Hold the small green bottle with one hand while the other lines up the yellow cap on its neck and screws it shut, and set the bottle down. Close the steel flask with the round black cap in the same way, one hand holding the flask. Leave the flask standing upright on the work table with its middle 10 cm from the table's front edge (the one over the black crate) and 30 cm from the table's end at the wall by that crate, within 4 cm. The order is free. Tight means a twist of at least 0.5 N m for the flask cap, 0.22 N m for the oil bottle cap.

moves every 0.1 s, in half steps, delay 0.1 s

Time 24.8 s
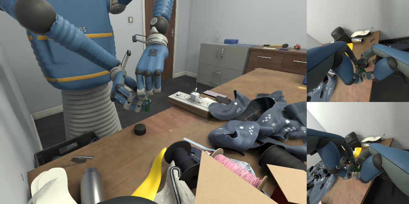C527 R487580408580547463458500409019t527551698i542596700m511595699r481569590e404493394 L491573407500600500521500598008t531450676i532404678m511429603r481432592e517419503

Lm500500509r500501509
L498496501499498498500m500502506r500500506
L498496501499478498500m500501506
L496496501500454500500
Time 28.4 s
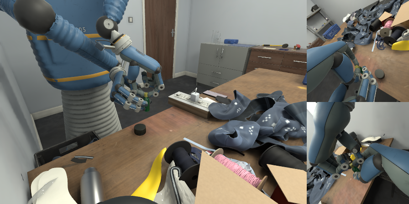C527 R487580408580547463458500409019t528551698i542596700m511595700r481569590e404493394 L491573408501600500400501504000t529446676i534410678m511430611r482435598e483419472

L502496499501602502500t503482493i503517491m500500495r500499496
Rt502531489 L502496499501612502500t503480492i503518490m500500495r500499496
L500496500499614502500t504480492m500499496r500499496
L498496501499614502500m500498497r500498497e606506582
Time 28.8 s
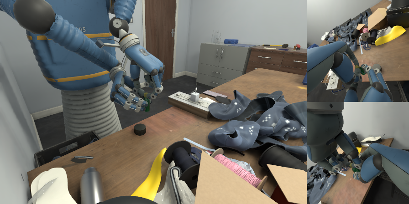C527 R487580408580547463458500409019t528551698i542596700m511595699r481569590e404493394 L491573407501600501417500556000t528446675i534410678m511430605r482434593e489413480

L498496501499612502500
L498496501499612502500
L498496501499608502500
L499496502499594502500
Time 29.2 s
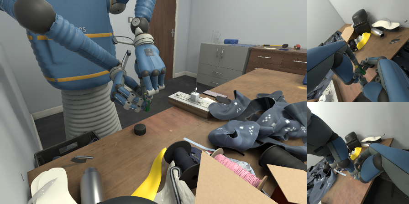C527 R487580408580548463458500409019t528551698i542597700m511595700r481569590e404493394 L491573407501600501472499596001t529446675i533410678m511428602r482432590e505414493

L501496502499570502500
L501496502497540503500
hold
hold
